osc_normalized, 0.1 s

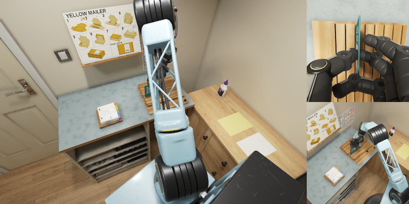R 638 -367 152, 16 27 -95, 94 -35 6, 0, tips 0 -10 174, 30 19 178, 0 10 175, -30 -25 119. Camera 1 153 905, 51 -41 -76, -63 -78 0

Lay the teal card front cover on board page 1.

[-0.003, 0.005, 0.053, 0.056, -0.030, -0.083, 1.00, 0.000, 0.000, 0.000, 0.000, 0.000, 0.000, 0.000, 0.000, 0.000, 0.000, 0.000, 0.000]
